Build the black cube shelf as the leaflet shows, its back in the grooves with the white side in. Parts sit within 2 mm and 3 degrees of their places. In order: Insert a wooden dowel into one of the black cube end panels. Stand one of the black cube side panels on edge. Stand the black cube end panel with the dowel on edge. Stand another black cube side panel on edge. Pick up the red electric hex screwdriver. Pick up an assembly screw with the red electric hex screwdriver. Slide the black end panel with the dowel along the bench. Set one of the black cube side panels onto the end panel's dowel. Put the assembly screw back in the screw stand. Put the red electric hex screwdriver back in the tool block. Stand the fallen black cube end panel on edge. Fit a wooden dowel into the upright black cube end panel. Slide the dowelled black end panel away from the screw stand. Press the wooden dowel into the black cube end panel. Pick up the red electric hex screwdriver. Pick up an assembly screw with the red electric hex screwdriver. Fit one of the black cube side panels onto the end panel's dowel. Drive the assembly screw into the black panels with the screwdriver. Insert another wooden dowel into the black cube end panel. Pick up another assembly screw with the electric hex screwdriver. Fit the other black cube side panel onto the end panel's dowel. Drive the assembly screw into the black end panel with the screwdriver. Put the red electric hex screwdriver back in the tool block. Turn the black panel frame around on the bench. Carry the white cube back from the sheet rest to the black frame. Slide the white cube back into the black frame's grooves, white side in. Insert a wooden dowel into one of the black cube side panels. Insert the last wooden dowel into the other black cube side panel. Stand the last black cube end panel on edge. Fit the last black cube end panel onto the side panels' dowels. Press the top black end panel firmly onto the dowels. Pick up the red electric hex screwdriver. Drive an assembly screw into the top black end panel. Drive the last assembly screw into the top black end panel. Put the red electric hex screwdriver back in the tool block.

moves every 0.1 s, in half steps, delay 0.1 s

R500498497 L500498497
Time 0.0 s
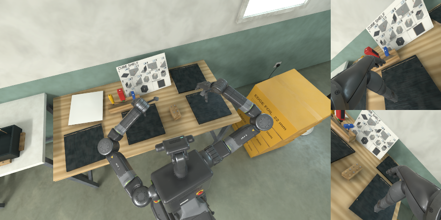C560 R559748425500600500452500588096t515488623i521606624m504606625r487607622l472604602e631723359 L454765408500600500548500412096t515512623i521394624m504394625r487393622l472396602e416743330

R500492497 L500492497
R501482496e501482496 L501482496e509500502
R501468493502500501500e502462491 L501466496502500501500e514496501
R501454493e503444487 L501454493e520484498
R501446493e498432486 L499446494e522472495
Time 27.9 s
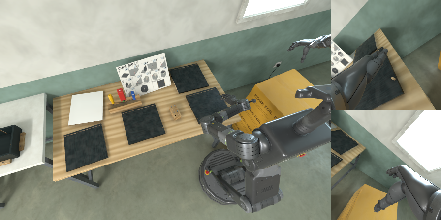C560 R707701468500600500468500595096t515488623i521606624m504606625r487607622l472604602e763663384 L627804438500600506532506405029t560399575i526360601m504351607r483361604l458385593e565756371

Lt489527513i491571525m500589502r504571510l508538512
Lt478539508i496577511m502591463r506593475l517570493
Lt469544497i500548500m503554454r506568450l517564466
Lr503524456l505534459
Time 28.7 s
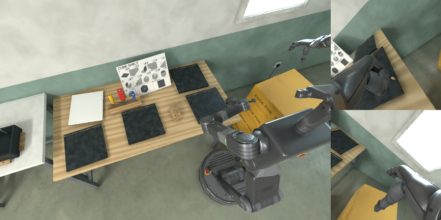C560 R707701468500600500468500595096t515488623i521606624m504606625r487607622l472604602e763663384 L627804438500600506532506405000t523454582i517449625m506457578r490460567l478462561e565756371

Li501504499
Li500501500
hold
L498500499
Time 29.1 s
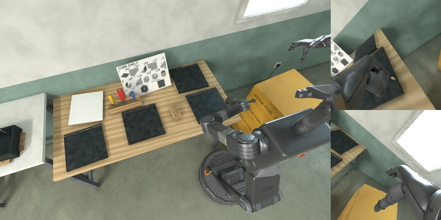C560 R707701468500600500468500595096t515488623i521606624m504606625r487607622l472604602e763663384 L627804438500600506532506405000t521455581i518453624m506456575r490460566l478462560e565756371

L498508499
L498516499
L498518499e502502501
L498514499e502500501
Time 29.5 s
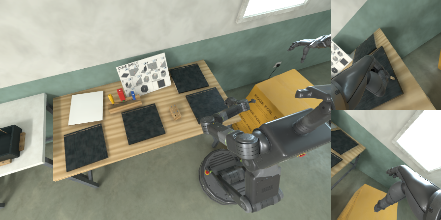C560 R707701468500600500468500595096t515488623i521606624m504606625r487607622l472604602e763663384 L626806438500600506532506405000t521455581i517452625m506456575r490460566l478462560e566757370

L498510499
L498510499
L498512499
L498516499
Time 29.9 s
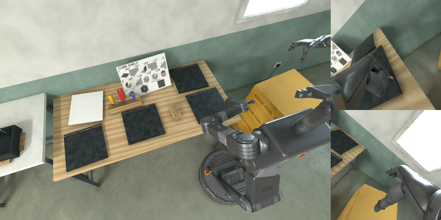C560 R707701468500600500468500595096t515488623i521606624m504606625r487607622l472604602e763663384 L626808438500600506532506405000t521455581i517452625m506456575r490460566l478462560e566757370

L498518496500500500500
L498520496
L498520496i500498501
hold
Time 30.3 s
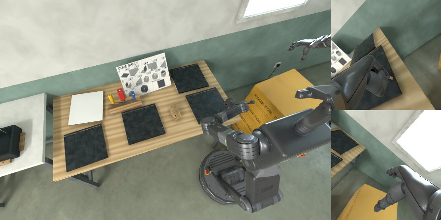C560 R707701468500600500468500595096t515488623i521606624m504606625r487607622l472604602e763663384 L626809438500600507532507405000t521456580i518454624m506456575r490460566l478462560e566758370

L499516494i499496501
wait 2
L499510494
L499504494
L498494496i499495502
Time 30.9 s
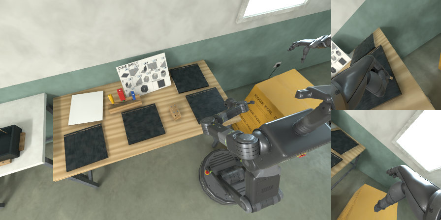C560 R707701468500600500468500595096t515488623i521606624m504606625r487607622l472604602e763663384 L626810438500600507532507405000t521456580i517454624m506456575r490460566l478462560e566758370

L498486496i499495502
L498474499
L498468499i500499500
L498474499i500501500
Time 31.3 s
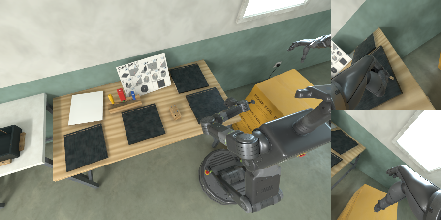C560 R707701468500600500468500595096t515488623i521606624m504606625r487607622l472604602e763663384 L627807438500600506532506405000t521456580i517450625m506456575r490460566l478462560e566757370

Li500501500
L498496499
Li500501500
hold
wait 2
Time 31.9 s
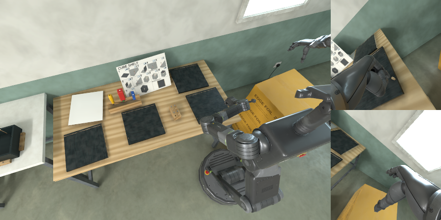C560 R707701468500600500468500595096t515488623i521606624m504606625r487607622l472604602e763663384 L626805438500600506532506405000t521456580i517452624m506456575r490460566l478462560e565757371

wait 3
R497522500502500504500 L498482499e498490509
R496550502504502511500 L497466503e494484513
R495586503506502518500 L491456521503500493500e487482513
R496606505509504520500 L483462540505498484500e482484506
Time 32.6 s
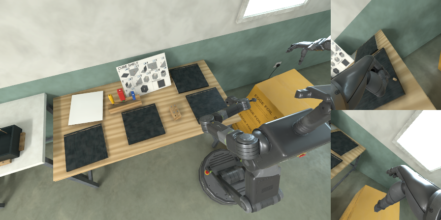C560 R706707469496600502469497595096t515488623i521606624m504606625r487607622l472604602e765666384 L626801438500600506532506405000t521456580i517452624m506456575r490460566l478462560e565755372

R493620505508504522500 L475474557508496478500
R491620505510504523500 L471488564507496475500
R489622504510502523500 L469498567510496475500
R489622504510502523500 L469498567511496473500
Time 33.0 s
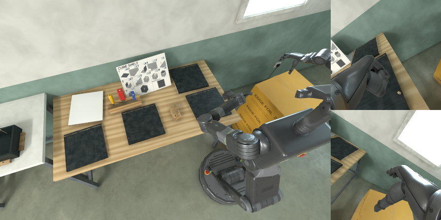C560 R705730471481598508472487595096t515488623i521606624m504606625r487607622l472604602e772685384 L623797450514598511535505406000t521456580i517452624m506456575r490460566l478462560e561753372

R492620504510504523500e507658482 L469498567511496473500
R493620505510504523500e497644475 L470496566511496473500
R493622505510504523500e490624471 L472498567511496473500
R492622507508504522500e483612471 L472498567511496473500
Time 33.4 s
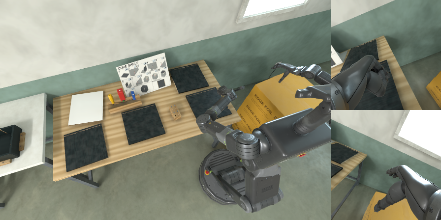C560 R703754472466593514477477595096t515488623i521606624m504606625r487607622l472604602e774713381 L618796463531593518538506408000t521456580i517452624m506456575r490460566l478462560e559753371

R493620505508504522500 L472498567510496475500
R493620505510504523500 L472496567510496475500
R493622505510504523500 L472498567510496475500
R492618504510502523500 L471498564510496475500e517484524
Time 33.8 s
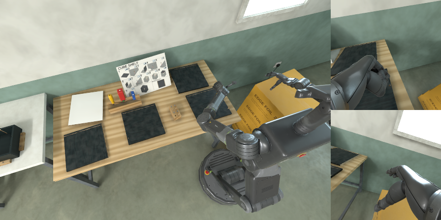C560 R701777474452586520483469593096t515488623i521606624m504606625r487607622l472604602e770733376 L613796477546586525541504409000t521456580i517452624m506456575r490460566l478462560e561751373

R493596505508502519500e478538505 L477498554508496478500e515482523
R499572504506504512500 L481498539508496483500
R497538500 L489498520505498491500
hold
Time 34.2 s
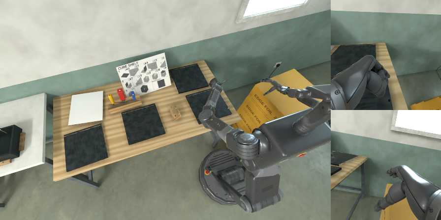C560 R700795475443579524489464592096t515488623i521606624m504606625r487607622l472604602e765743375 L609796487556577530544503410000t521456580i517452624m506456575r490460566l478462560e564749377

R500496497503500500500 L498496499
hold
hold
hold
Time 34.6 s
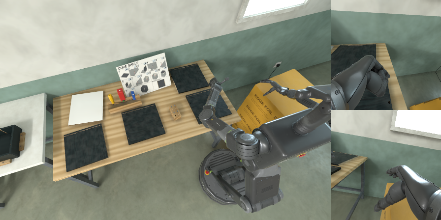C560 R700796475443578525489462592096t515488623i521606624m504606625r487607622l472604602e764746374 L609796487556577530544504410000t521456580i517452624m506456575r490460566l478462560e564748378

Rt505503501i500503499
Rt534524502i501513494m500508499r500503499
Rt556554489i503522488m500522495r499512496l498504497
Rt551579468i505531477m500535486r497524488l494507495
Rt513586454i504524480m500531484r496527484l491513489
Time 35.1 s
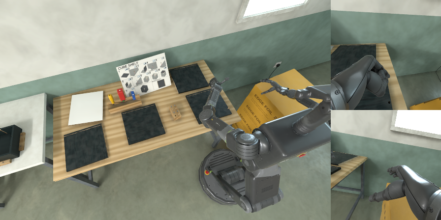C560 R700796475443578525489462592091t551512624i522618619m504617624r487612620l471605602e764746374 L609796487556577530544504410000t521456580i517452624m506456575r490460566l478462560e564748378

Rt485563462m501519487l491515486
Rt478533480m501510491r498510492l494511489
Rt490509496i499500500m500504496r499504496l497505494
Rt496495505i494479516m499481513r500493505l499502498
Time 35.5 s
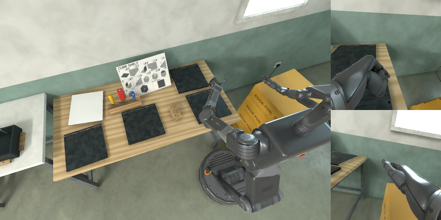C560 R700796475443578525489462592030t562599576i526639603m505649607r483639604l462617592e764746374 L609796487556577530544504410000t521456580i517452624m506456575r490460566l478462560e564748378

Rt494480512i491447526m499432519r502455518l501481511
Rt482467511i493424518m501402486r505413499l509441508
Rt468460501i497439506m502422457r506416461l515425480
Rt465457495m502466457r505453447l512447458
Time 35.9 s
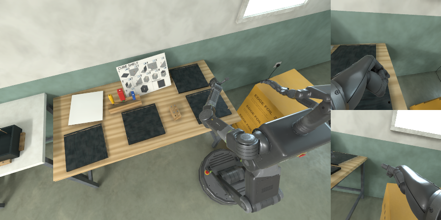C560 R700796475443578525489462592000t558588587i518601626m504600626r484608619l463605600e764746374 L609796487556577530544504410000t521456580i517452624m506456575r490460566l478462560e564748378

Rt468456494i500487498l509483463
Rt473459492
Rt473458490i499493498m500499498r500500497l501501495
Rt475460491m500499498l500500498 B501502500
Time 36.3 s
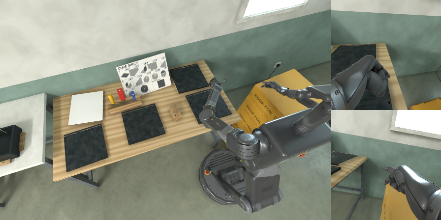C560 R700796475443578525489462592000t552587591i515561628m506544578r490541567l478539561e764746374 L609796487556577530544504410000t521456580i517452624m506456575r490460566l478462560e564748378

Rt485455483m500500496 B503509500
Ri499497499 L497498497 B506520500
Rt493487498i497503501 B509531500
Rt493489500i497506502 B512541500
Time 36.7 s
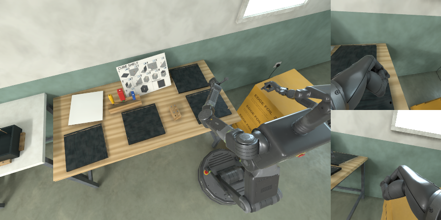C560 R699796475443578525489462592000t531555582i518543623m506543575r490541566l478539560e760746374 L608796487556577530544504410000t521456580i517452624m506456575r490460566l478462560e561748377

Ri496507501 B514549499
Rt494488501i496509501 B517556499
Ri495512503 B518561499
Rt494487502i494515505 B520565500
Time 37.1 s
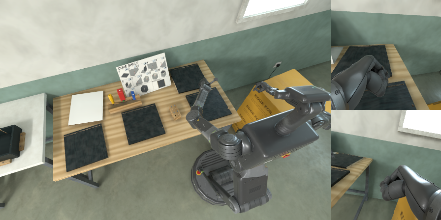C560 R680796474443578525489462592000t531554582i520531616m506544574r490541566l478539560e740746373 L588796486556577530544504410000t521456580i517452624m506456575r490460566l478462560e540748377

Rt496493501i495511503 B520567500
Rt498498499i497506502 B521568500
Ri497505502 B520566499
Rt498501498i497501501 B519565499
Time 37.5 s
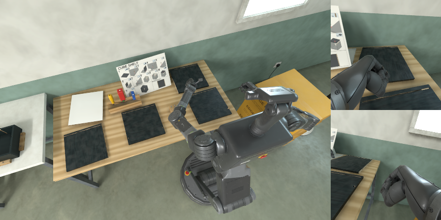C560 R652796473443578525489462592000t525542584i518547621m506544574r490541566l478539560e711746372 L561796486556577530544504410000t521456580i517452624m506456575r490460566l478462560e512748376

Rt498501499i498500500 B517559499
Rt498501499 B516553500
B514545500
Rt499501499 B511536500
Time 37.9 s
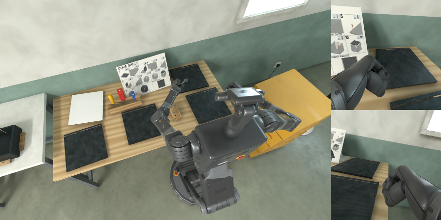C560 R622796472443578525489462592000t523543582i517550623m506544574r490541566l478539560e685746371 L531796485556577530543504410000t521456580i517452624m506456575r490460566l478462560e486748375

B508527499
B505516500
hold
hold
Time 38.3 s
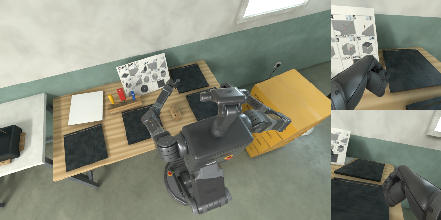C560 R609796472443578525489462592000t522544581i517550623m506544574r490541566l478539560e673746370 L518796485557577530543503410000t521456580i517452624m506456575r490460566l478462560e474748375

hold
hold
hold
hold
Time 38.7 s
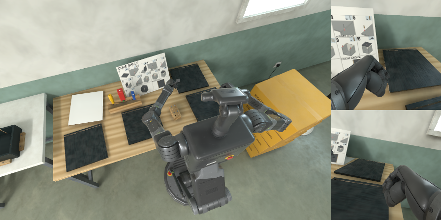C560 R610796472443578525489462592000t522544581i517550623m506544574r490541566l478539560e673746370 L519796485556577530543504410000t521456580i517452624m506456575r490460566l478462560e474748375

R494496498500500500500
hold
R500498497
hold
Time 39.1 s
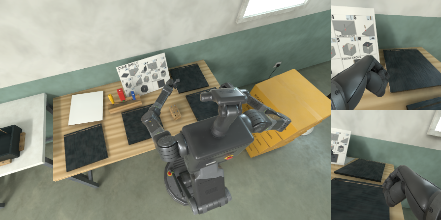C560 R609796472443578525489462592000t522544581i517550623m506544574r490541566l478539560e673746370 L519796485556577530543504410000t521456580i517452624m506456575r490460566l478462560e473748375

hold
R492502517 L497504497
R484510539 L497512497
R474520564 L500522497
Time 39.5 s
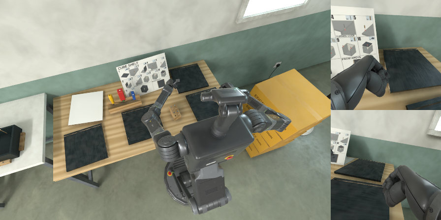C560 R610796472443578525489463592000t522544581i517550623m506544574r490541566l478539560e672747371 L519796485556577530543504410000t521456580i517452624m506456575r490460566l478462560e473748375

R470526579 L501526498
R468528587 L498530499
R467528589 L498528499
R468528587 L497528497
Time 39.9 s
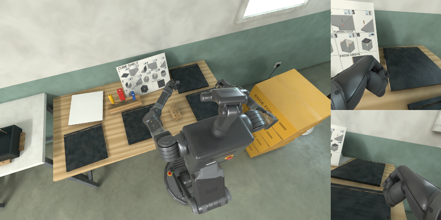C560 R605800485443578525489463592000t522544581i517550623m506544574r490541566l478539560e659757381 L519800484556577530543504410000t521456580i517452624m506456575r490460566l478462560e476750375

R469526586 L498528496
R473522571 L498524496
R481514552 L500516497
R490508525 L500508497
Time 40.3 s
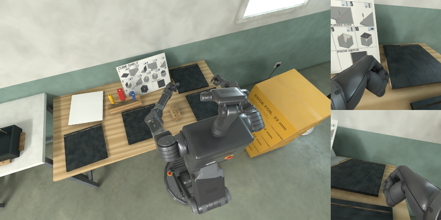C560 R599806502443578525489463592000t522544581i517550623m506544574r490541566l478539560e640761395 L518807484556577530543503410000t521456580i517452624m506456575r490460566l478462560e478751375

R498500509
hold
hold
L498496499
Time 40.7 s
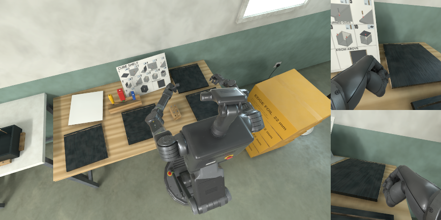C560 R597808507443578525489462592000t522544581i517550623m506544574r490541566l478539560e635760399 L519809484556577530543504410000t521456580i517452624m506456575r490460566l478462560e479751375

hold
hold
R498494496
R497494495
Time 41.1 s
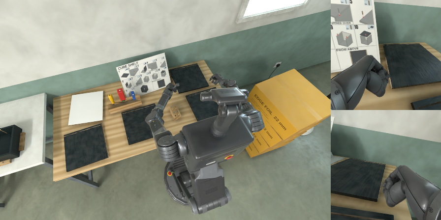C560 R597808507443578525489462592000t522544581i517550623m506544574r490541566l478539560e635760399 L518808485556577530543504410000t521456580i517452624m506456575r490460566l478462560e479751375

hold
hold
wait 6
R501506498 L500508497
R501518498 L500518497
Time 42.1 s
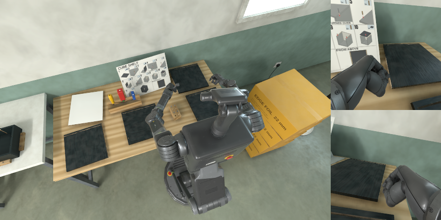C560 R597808507443578525489462592000t522544581i517550623m506544574r490541566l478539560e636760398 L519808485556577530543504410000t521456580i517452624m506456575r490460566l478462560e479751375

R503532500 L501534496
R501540498500498500500 L503540497
R497538497 L505542497
R493530497 L506530499501500498500e533486519
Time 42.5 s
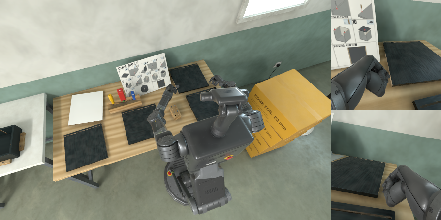C560 R598814507443578525489463592000t522544581i517550623m506544574r490541566l478539560e631761400 L519814484556577530543503410000t521456580i517452624m506456575r490460566l478462560e483751376

R488514496 L507514501e526484519
R486506492 L509502502e519486515
R489498494 Li500499500
L510498498
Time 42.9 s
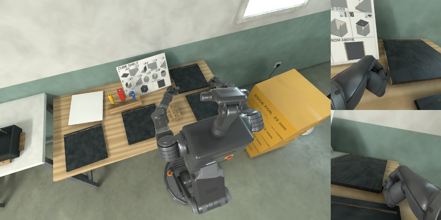C560 R596818507443578525489462592000t522544581i517551623m506544574r490541566l478539560e627761402 L520818485557576531544504410000t521456580i518454624m506456575r490460566l478462560e488749379

R493498497 Li500497501
Ri498498501 Li499496502
Ri498497501
R489498494 L511498496i499497501
